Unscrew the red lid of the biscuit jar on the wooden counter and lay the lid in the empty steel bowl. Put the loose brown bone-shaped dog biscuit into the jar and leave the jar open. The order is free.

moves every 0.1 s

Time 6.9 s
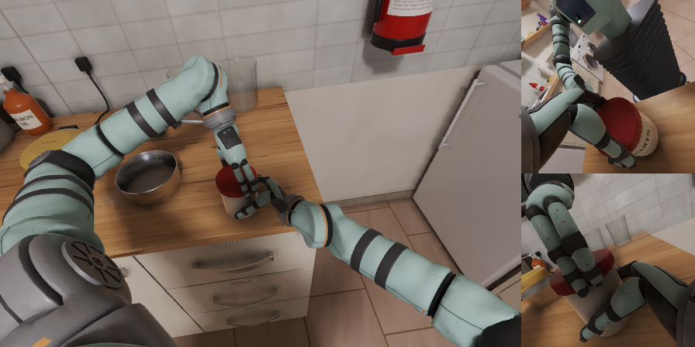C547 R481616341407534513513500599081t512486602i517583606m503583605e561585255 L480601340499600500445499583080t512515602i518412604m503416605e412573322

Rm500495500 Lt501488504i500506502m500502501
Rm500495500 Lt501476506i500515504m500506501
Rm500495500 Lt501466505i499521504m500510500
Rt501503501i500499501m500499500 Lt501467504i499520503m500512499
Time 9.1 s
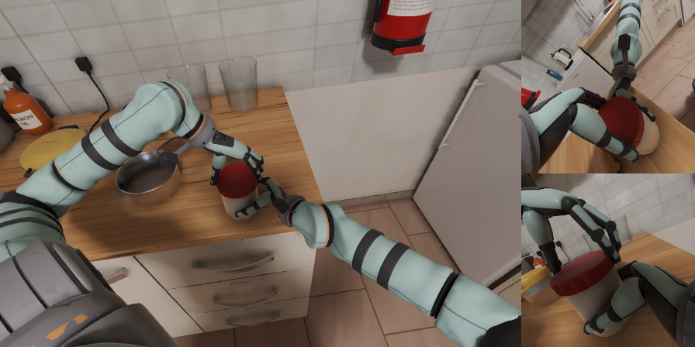C547 R481616341407534512513500599072t511494604i517578606m503579605e563585255 L481600341498600500401498484080t517511603i518416606m501419606e399580307

L501500499501456499500
L501500500500456499500e494494496
L501500500500456499500t501467504i498516503
L501500499500456499500e502483511
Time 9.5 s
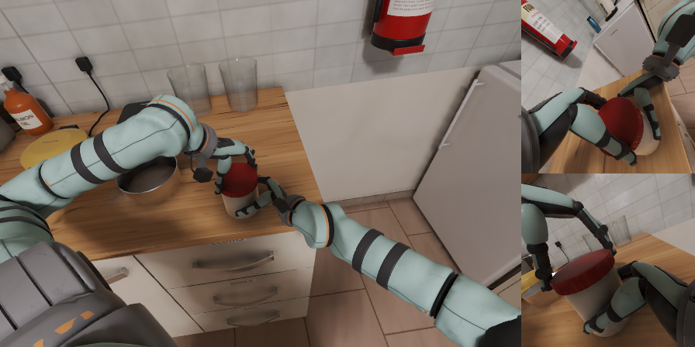C547 R482616341407534512513500599072t511494604i517579606m503579605e562585256 L481600341499600499432498427080t513512603i518416606m501419606e396576306

L501500499500456500500
L501501499500456500500e515468528
L500501500501457499500
L499501500501461500500
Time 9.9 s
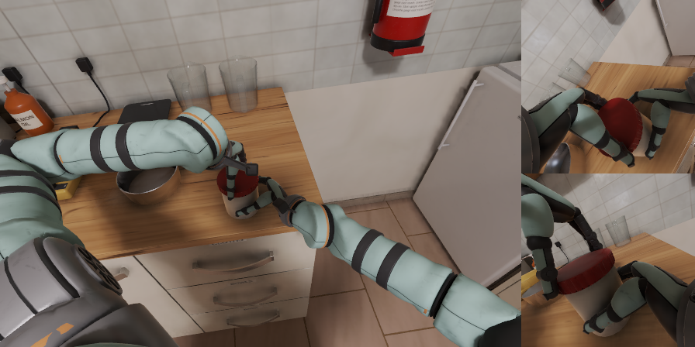C547 R482616341407534513513500599072t511494604i517579606m503579605e562585256 L480600342500600499490499400080t511512603i518415606m501419606e402562317

L499501500500466500500
L500500500500474500500m504509499
L500500500500481500500t504476504i498513502m502507500
L500501500500489500500t501492502i499504501m501502500
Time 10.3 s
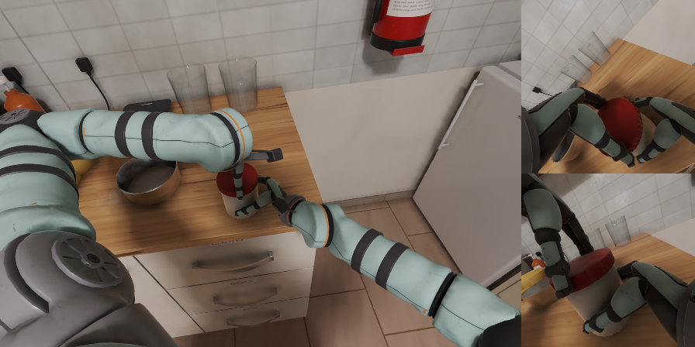C547 R482616341407534513513500599072t512494604i517579606m503579605e562585256 L480600342500600499525499403080t511512603i518416606m502418606e411556325

Lt500501500i500499500m499500500
Lt500501499m500499500
Lt501502499i500499499m500498500
Lt501502499i500498499m500498500
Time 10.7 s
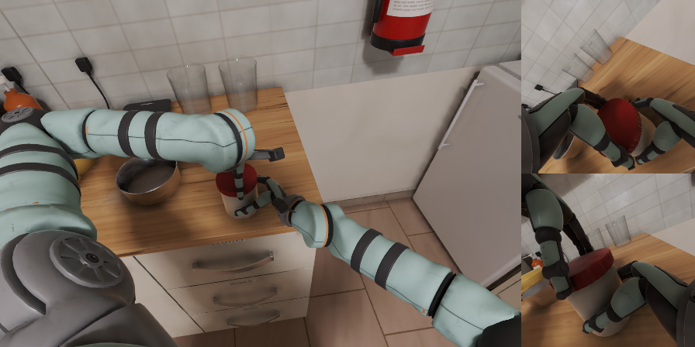C547 R481616341407534513513500599072t512494604i517579606m503579605e562585256 L480601342500600499526499404080t510514601i518413605m501416605e412556325

Lt500505497i500494497m500493500
Lt502504498i500490495m501489497
Rt501524503m501487499 Lt502501499i500489493m502491497
Lt502498501i500490493
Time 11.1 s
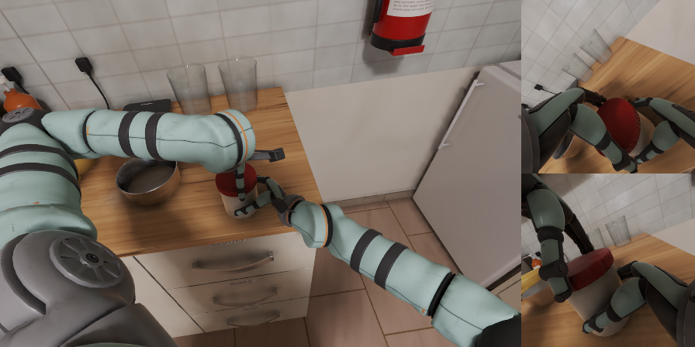C547 R481616341407534513513500599073t513493604i517579606m503579605e561585255 L480601342500600499526499404080t512518599i518405601m502406603e412556325

Li500498498
Li500502501
L501498498500501500500
L501498497501505500500m501499500
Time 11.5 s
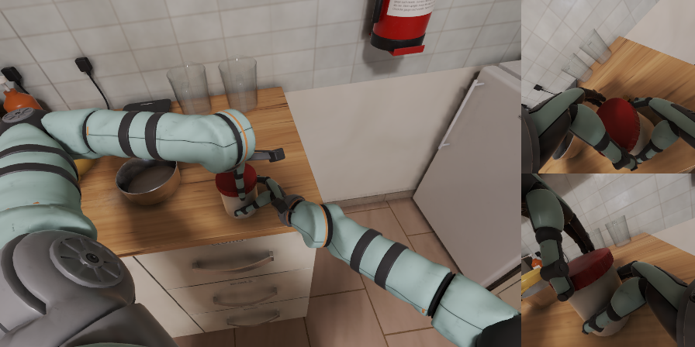C547 R481616341407534513513500599073t512493604i517579606m504579606e561585255 L480601341500600499525499403080t513516600i517405601m503405603e412556325

L501498496501511500500e492509493
L500498497500520500500e483512486
L500499497499528500500
Rt500524503i500484501m500487499 L501499498500537500500e472521471
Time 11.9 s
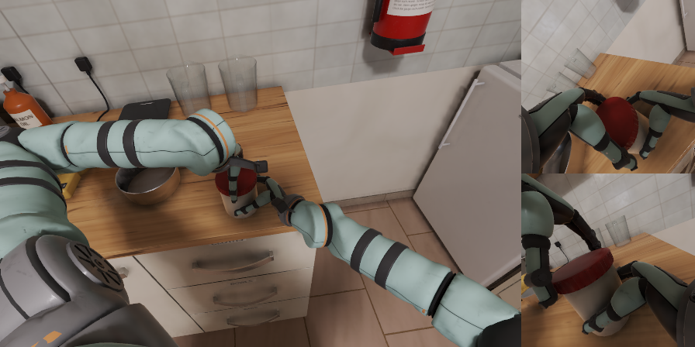C547 R481616341407534513513500599073t512493604i517579606m504579606e561585255 L480601340500600498489498401080t513516600i518405601m504405603e404559319

L501498499500544500500
L499498499501546500500e479538466
L499499499501547500500
L500499499501547500500
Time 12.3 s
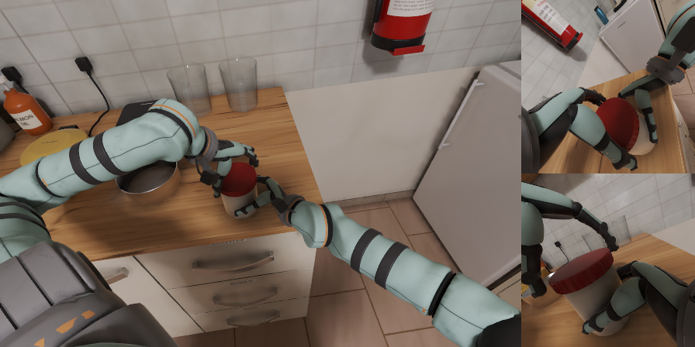C547 R481616341407534513513500599073t512493604i518579606m504579606e562585256 L480601341499600499427498431080t513516600i518405601m504405603e395573306

L500498499501547500500e501518492
L500498499500547500500
L501499499500547500500e511506511
L500499499500547500500
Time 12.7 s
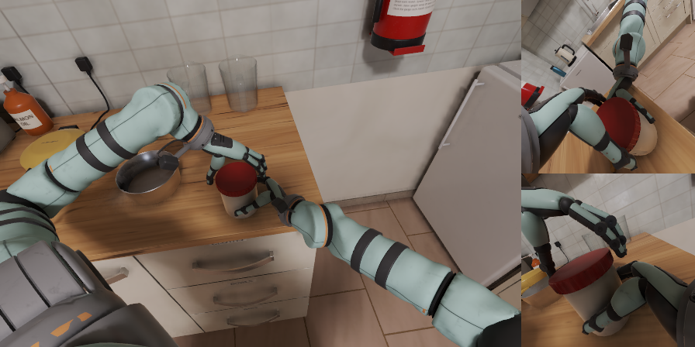C547 R481616341407534513513500599073t512493604i518579606m504579606e562585255 L480601341499600500400499496080t513516600i518405601m504405603e397578306

L500498499500546500500e517497521
Rt500523503 L500498499500540500500
L501498498500532500500
L502498497501524500500
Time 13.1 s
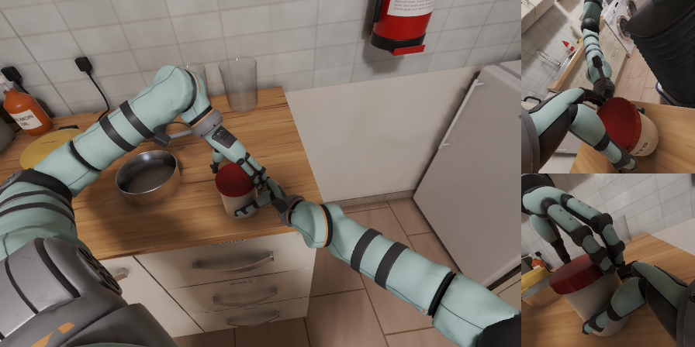C547 R481616341407534513513500599073t512493604i518579606m504579606e562585255 L480601340500600500414500550080t513516600i518405601m504405603e404576314

L502498497501516501500
L501499498500509501500
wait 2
L500498498
Lt500497502i500501501m500504502
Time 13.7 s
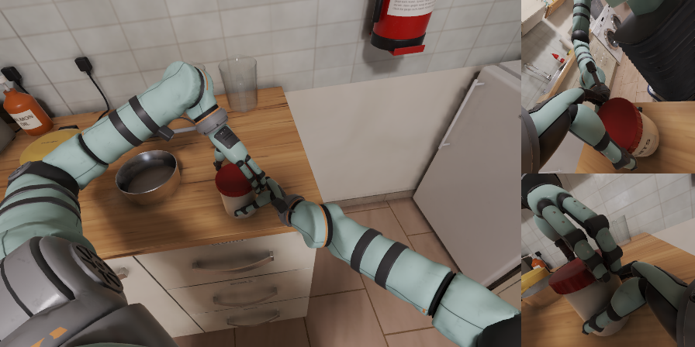C547 R481616341407534513513500599073t512493604i518579606m504579606e562585255 L481601340499600500420499560080t513516600i518405601m504405603e406574317

Lt500495503i500503502m500506503
Lt500494502i500504502m500506502
Lt500499500i500505503m500506501
Rt501522503 Lm500505500
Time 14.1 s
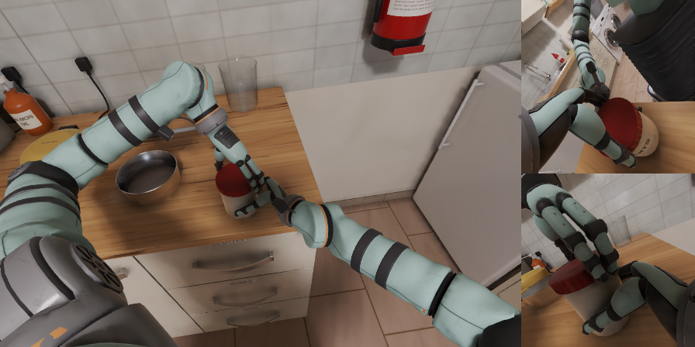C547 R481616341407534513513500599073t512493604i518579606m504579606e562585255 L481601340499600500420499560080t513514602i517409603m504411605e406574317

Li500504502m500505500
Li500505501m500505500
Li500504501m500505500
Li500501500m500505500
Lm500505500
Lt500496501i500503501m500501500
Lt500490503i500507502m500502500
Lt500484504i500511502m500504500
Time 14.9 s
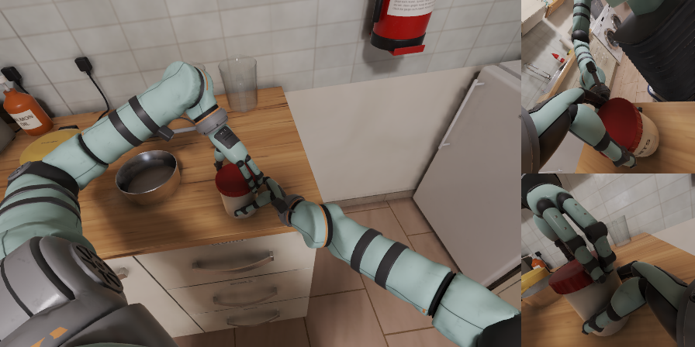C547 R481616341407534513513500599073t513493604i518579606m504579606e562585255 L481601340499600500420499560080t513513602i518416606m504419605e406574317

Lt500484504i500511502m500506501
L500498499500499500500m500506500
L500499499500493500500
L500499499500485500500i499509501
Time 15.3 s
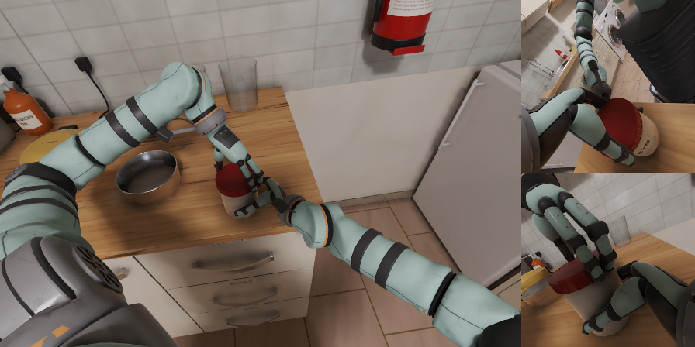C547 R481616341407534513513500599073t512493604i518579606m504579606e562585255 L481600340499600500416499554080t512512602i518417606m504419605e406574316

L500499499500477500500e490509487
L501499499500470500500
L500499500501463500500
L500499500501457500500e484505480
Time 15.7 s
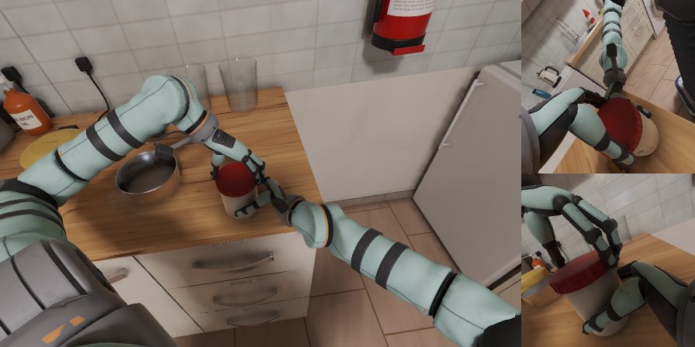C547 R481616341407534512513500599073t512493604i518579606m504579606e562585255 L481601341498600500400498507080t512512602i518417605m504419605e400576310

L500499500500455499500
L500499500500455499500e489497487
L500499500501455500500
L500499500501455500500e497487503
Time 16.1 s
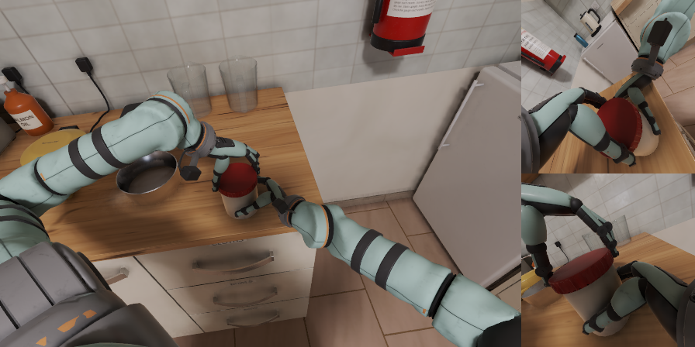C547 R482616341407534512513500599073t512493604i518579606m504579606e562585255 L481601341498600499419498442080t512512602i518417605m504419605e395574305

L500499500501455499500
L500499500500455499500e509473520
L500499499500455500500t502486503e517466528
L500499499500456500500
